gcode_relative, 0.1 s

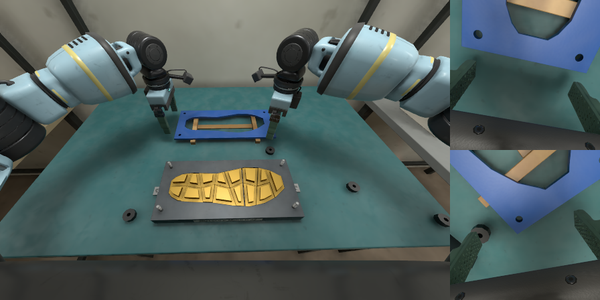R 581 -160 60, -1 -1 -100, 92 -40 -1, 110. L 623 190 46, -1 1 -100, -100 -2 1, 110. Base. Head 0 52. Camera 210 0 390, 62 0 -78, 0 -100 0

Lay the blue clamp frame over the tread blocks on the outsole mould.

T1 G91 G1 X13.7 Y-7.7 Z-2.7 A0.0 B0.2 C6.5 S110.0
